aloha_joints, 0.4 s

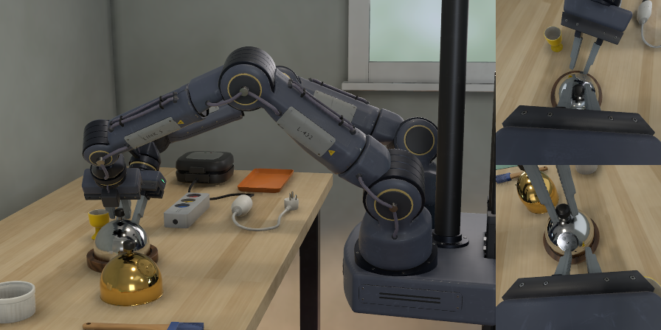R joints -16 72 -2 43 27 60 95, 647 116 68, 2 68 -73, 100 -3 0, 26. L joints 6 47 -4 64 24 64 85, 631 181 110, 16 -60 -79, -97 -26 0, 21. Torso joints 501. Camera -90 1633 575, 28 -93 -22, -96 -29 -2
[0.102, 0.818, -0.078, 1.124, 0.421, 1.111, 1.478, 0.20, -0.287, 1.254, -0.026, 0.756, 0.468, 1.045, 1.653, 0.24, 0.501]

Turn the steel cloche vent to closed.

[0.102, 0.821, -0.077, 1.122, 0.421, 1.111, 1.479, 0.54, -0.282, 1.211, -0.027, 0.793, 0.467, 1.053, 1.651, 0.24, 0.501]
